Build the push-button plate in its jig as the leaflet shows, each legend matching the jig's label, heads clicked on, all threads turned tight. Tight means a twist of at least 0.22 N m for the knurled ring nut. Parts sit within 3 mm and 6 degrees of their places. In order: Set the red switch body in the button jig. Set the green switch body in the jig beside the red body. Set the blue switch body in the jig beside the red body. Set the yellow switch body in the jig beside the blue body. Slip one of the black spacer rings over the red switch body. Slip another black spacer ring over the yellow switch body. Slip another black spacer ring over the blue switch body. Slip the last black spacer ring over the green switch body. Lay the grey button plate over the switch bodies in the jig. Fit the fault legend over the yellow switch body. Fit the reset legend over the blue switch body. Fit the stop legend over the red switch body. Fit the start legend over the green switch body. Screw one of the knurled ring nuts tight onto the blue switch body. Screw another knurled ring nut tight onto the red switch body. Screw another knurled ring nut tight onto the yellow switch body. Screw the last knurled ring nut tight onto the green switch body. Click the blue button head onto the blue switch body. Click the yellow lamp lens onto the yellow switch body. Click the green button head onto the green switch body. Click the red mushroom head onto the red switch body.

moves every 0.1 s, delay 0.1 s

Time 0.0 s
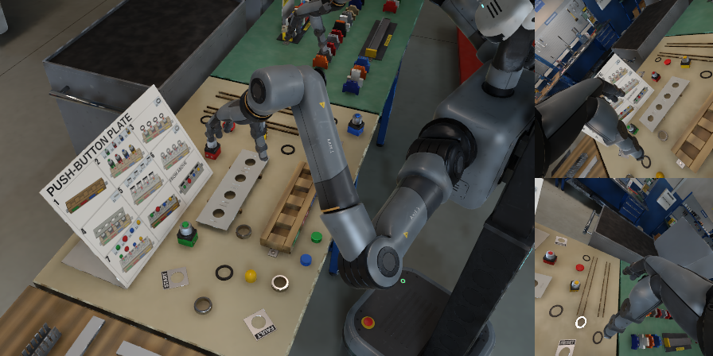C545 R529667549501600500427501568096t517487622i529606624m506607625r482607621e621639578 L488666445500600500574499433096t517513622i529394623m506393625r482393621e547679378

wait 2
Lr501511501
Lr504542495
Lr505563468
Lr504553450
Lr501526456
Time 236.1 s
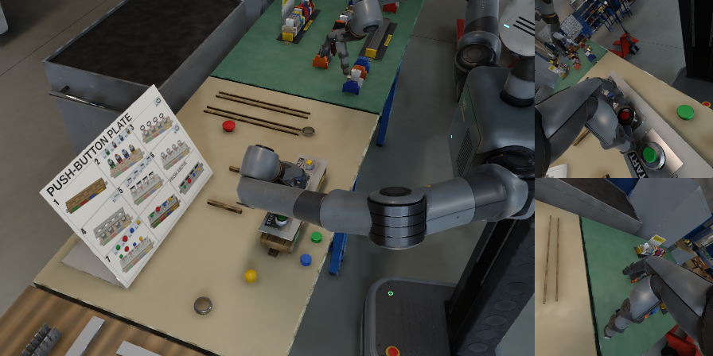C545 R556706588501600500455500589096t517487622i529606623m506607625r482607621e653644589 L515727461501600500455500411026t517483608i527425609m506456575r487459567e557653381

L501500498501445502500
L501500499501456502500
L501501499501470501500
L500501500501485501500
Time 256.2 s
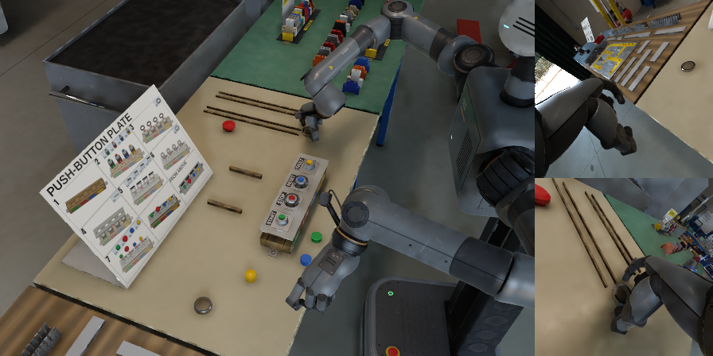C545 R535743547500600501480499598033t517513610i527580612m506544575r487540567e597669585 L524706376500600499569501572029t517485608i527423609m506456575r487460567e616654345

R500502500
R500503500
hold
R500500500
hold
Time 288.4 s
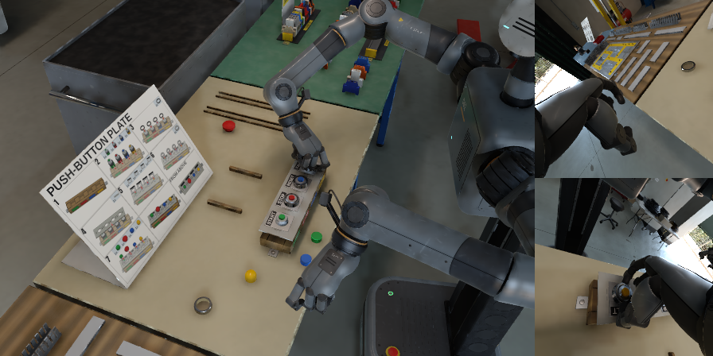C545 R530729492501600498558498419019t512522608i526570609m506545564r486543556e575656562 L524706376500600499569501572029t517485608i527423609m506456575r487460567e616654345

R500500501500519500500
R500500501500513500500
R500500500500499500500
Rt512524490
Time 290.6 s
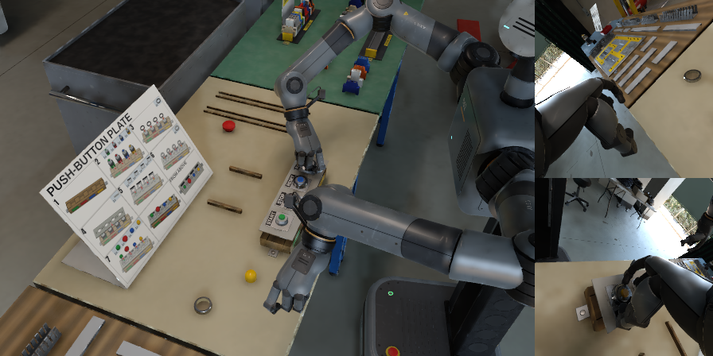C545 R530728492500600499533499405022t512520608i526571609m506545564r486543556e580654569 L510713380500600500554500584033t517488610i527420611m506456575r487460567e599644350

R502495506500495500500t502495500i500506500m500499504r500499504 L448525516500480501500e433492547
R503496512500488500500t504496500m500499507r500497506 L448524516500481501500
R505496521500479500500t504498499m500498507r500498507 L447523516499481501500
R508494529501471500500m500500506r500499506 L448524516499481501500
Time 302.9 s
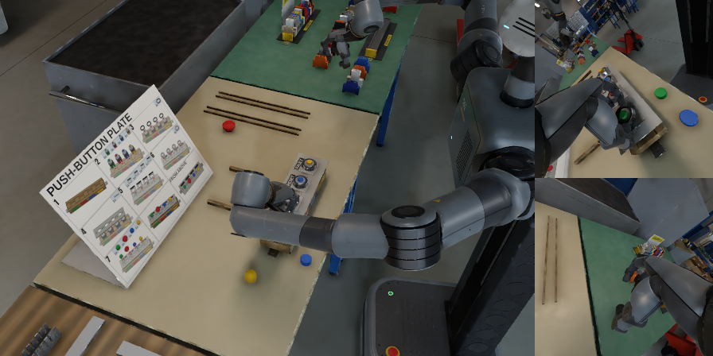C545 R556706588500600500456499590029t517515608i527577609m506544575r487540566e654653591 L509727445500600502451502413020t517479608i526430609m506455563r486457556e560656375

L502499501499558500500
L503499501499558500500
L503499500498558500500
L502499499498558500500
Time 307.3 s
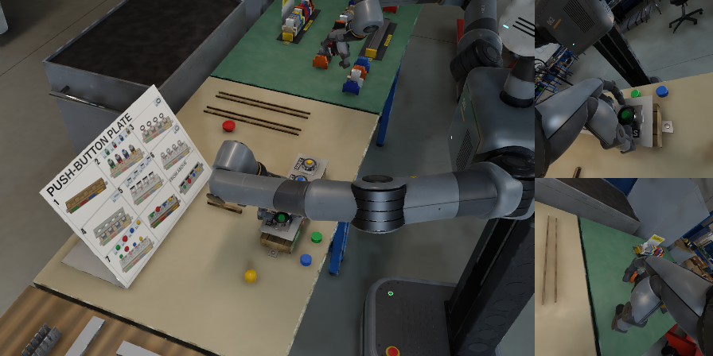C545 R556706589500600500456500590029t517515608i527577609m506544575r487540566e654653591 L510726445502600500405502470026t517483607i527425610m506456575r487460567e550658394

L499501499500443501500
L499500499500443501500
L500500498501443501500
L500499498501443501500
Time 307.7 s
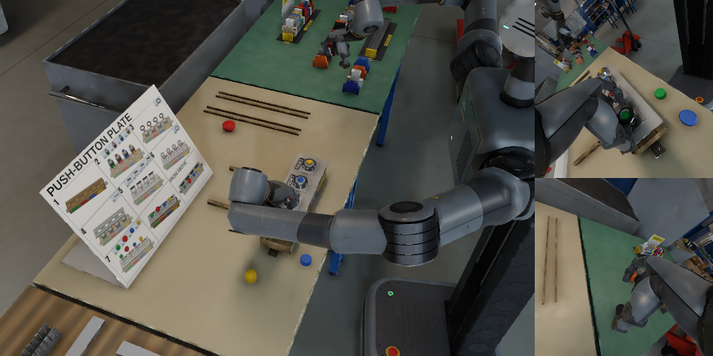C545 R556706588500600500456500590029t517515608i527577609m506544575r487540566e654653591 L509727445501600500450500413026t517483607i527425610m506456575r487460567e559656376

L500499498500444501500
L501500498500446502500e528476482
L501501500501457502500
L501501500501469501500
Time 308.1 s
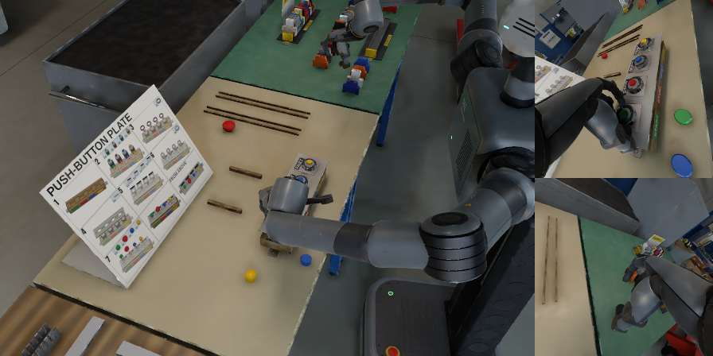C545 R556706588500600500456500590029t517515608i527577609m506544575r487540566e654653591 L508727443500600500538500408026t517483607i527425610m506456575r487460567e572648364

L501501500501483501500
hold
L500500499500499500500
hold
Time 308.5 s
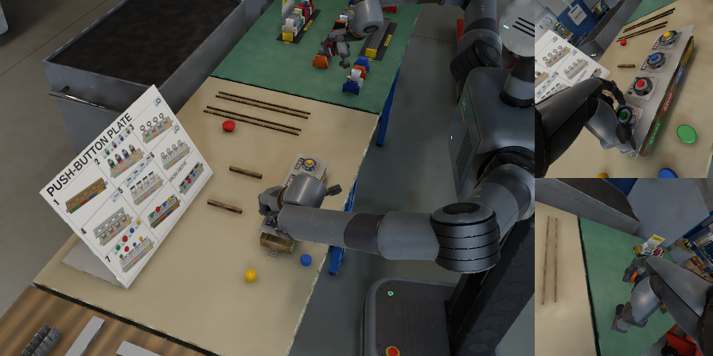C545 R556706589500600500456500590029t517515608i527577609m506544575r487540566e654653591 L508727444499600502557502418026t517483607i527425610m506456575r487460567e575643364

hold
L501501501t500498500i500503499
L501501501500502500500t500495500i500506499
L500501500500505500500
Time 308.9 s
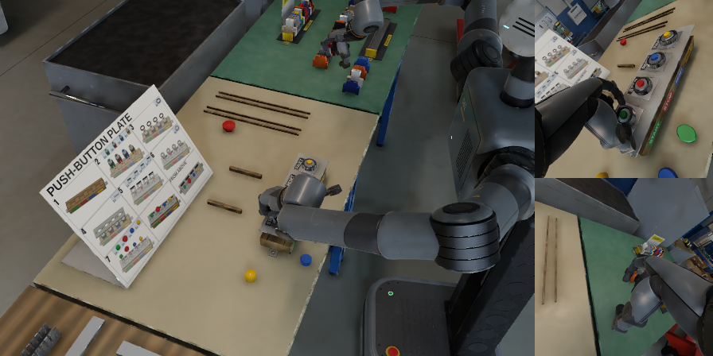C545 R556706588500600500456500590029t517515608i527577609m506544575r487540566e654653591 L509727444499600502557502418025t517482607i526426609m506456575r487460567e575643364

L499500500500508500500t500501500i500505500
L500500501500516500500t500499500i500501500
L500500501500526500500t500495499i500505498m500500497r500500498
L500500501500539499500t500490498i499508497r500500497
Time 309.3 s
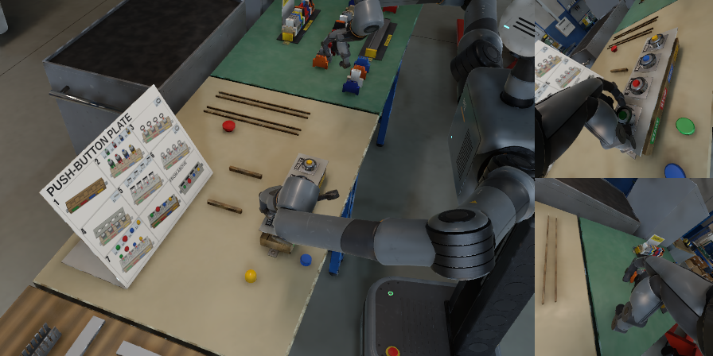C545 R557706588500600500456500590029t517515608i527577609m506544575r487540566e654653591 L509727444499600501540501409022t518481608i526430609m506456575r487460567e574646363

L499500502500550500500t500490498i499508497m500500497
L499500503500556500500t500489497i499510496m500500497r500500497
L499500504500557500500m500500497r500500497e467513536
L500499504500556500500m500500497e468509542
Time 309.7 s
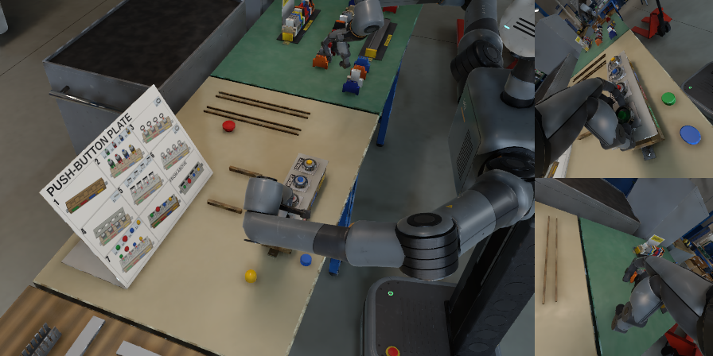C545 R557706588500600500456499590029t517515608i527577609m506544575r487540566e654653591 L509727444500600501468501405020t517479608i526430609m506456571r487460563e565655369

L501499504500556500500m500500497r500500497e470508546
L501499503499557500500m500500497e475506547
L502499502499557500500
L502499502499557500500m500500497r500499497
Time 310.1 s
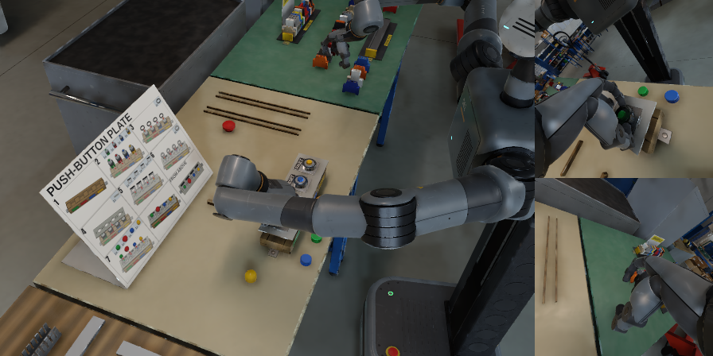C545 R556706588500600501456499590029t517515608i527577609m506544575r487540566e654653591 L510727445501600502413501451020t517479608i526430609m506456568r487460560e553658387

L503499502498557500500
L503499501498556500500e495487531
L503499500499557500500m500499498r500499499
L503499499499557500500
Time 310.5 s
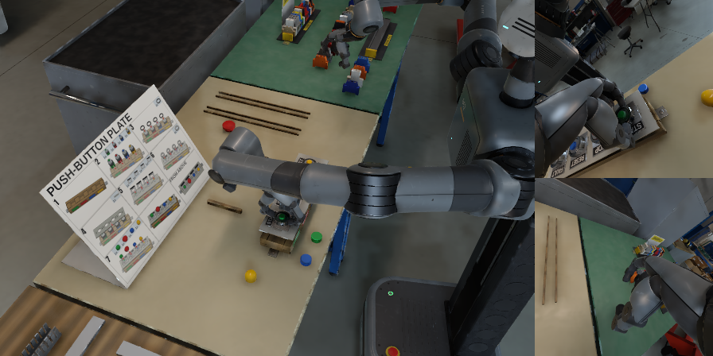C545 R556706588500600500456499590029t517515608i527577609m506544575r487540566e654653591 L510728445501600501409501542020t517479608i526430609m506456565r487459557e548656402

L503499499499556501500
L502499498499556501500
L502499497499557500500e509474494
L501499497499557500500
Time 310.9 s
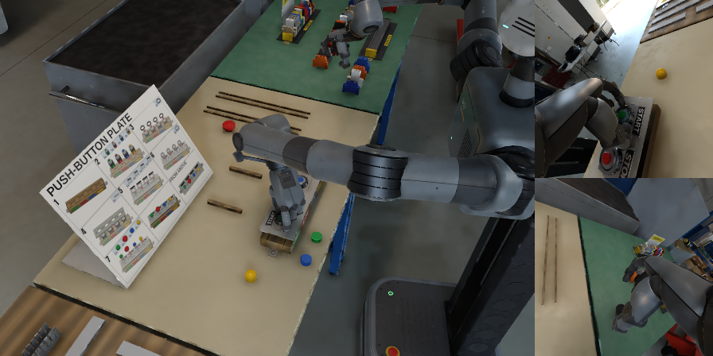C545 R556706589500600500456500590029t517515608i527577609m506544575r487540566e654653591 L511728444501600500470500596020t517479608i526430609m506455563r487458557e550648404

L501499496499557501500
L500499496500557501500
L500500496500557500500
R500499499 L499500496499557500500e522487463
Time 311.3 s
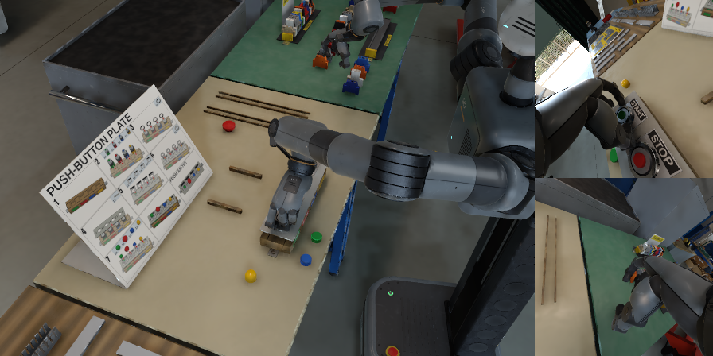C545 R556707589500600500456500590029t517515608i527577609m506544575r487540566e654653591 L511727444500600500542500591020t518479608i526430609m506455563r487458557e555639396

L498501497499557500500e525491459
L498501496500557500500
L498501496501555500500
L498500497501544501500
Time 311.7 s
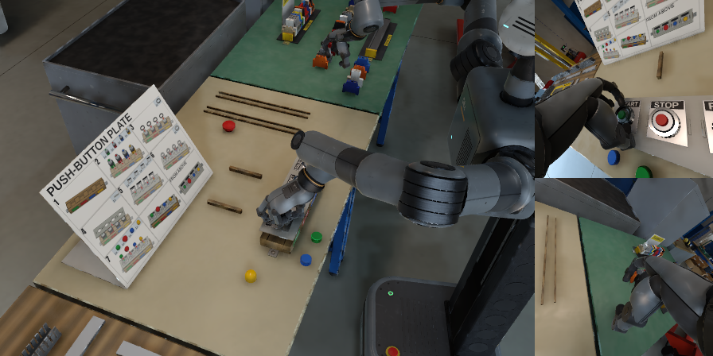C545 R556706589500600500456500590029t517515608i527577609m506544575r487540566e654653591 L510727444500600499598500519020t518479608i526430609m506455563r487458557e565636379

L498500497501531501500
R500500500 L498500497501516500500
hold
hold
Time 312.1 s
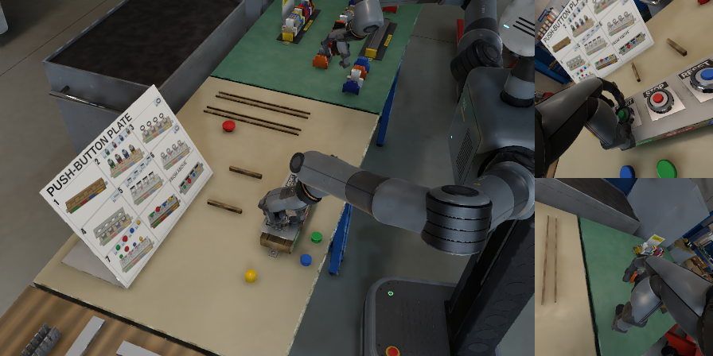C545 R557706589500600500456500590029t517515608i527577609m506544575r487540566e654653591 L510727444499600500598501481020t518479608i526430609m506455563r487458557e572639369

L499500497500500501500
hold
hold
L500500499500500500500
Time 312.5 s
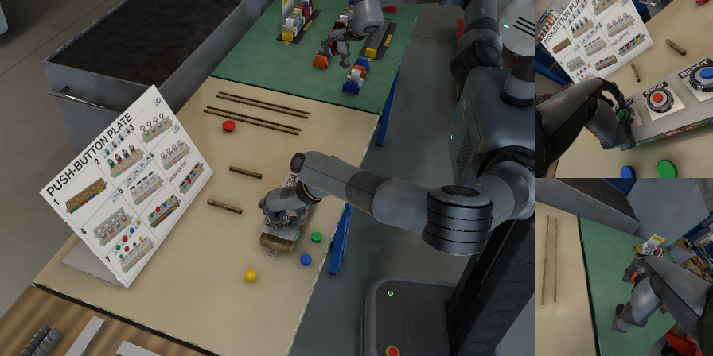C545 R556706589500600500456500590029t517515608i527577609m506544575r487540566e654653591 L510727444498600500598502480020t518479608i526430609m506455563r487458557e572639368

hold
hold
hold
L500500500
hold
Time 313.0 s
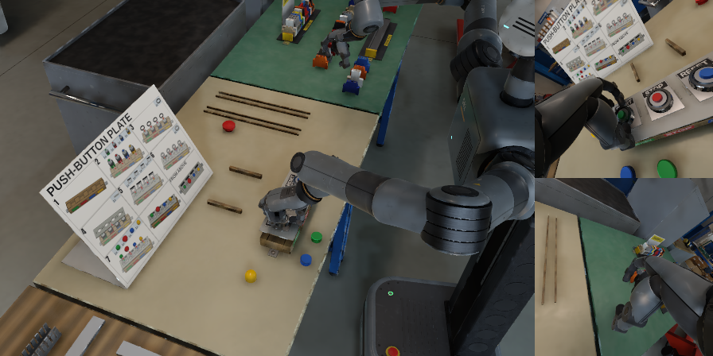C545 R556706589500600500456500590029t517515608i527577609m506544575r487540566e654653591 L510727444498600500598502480020t517479608i526430609m506455563r487458557e572639369

L500500499
hold
Lr500499500
L499500498500499500500t500495499i499505499
L499500497500497499500t500501500i500500501r500501500
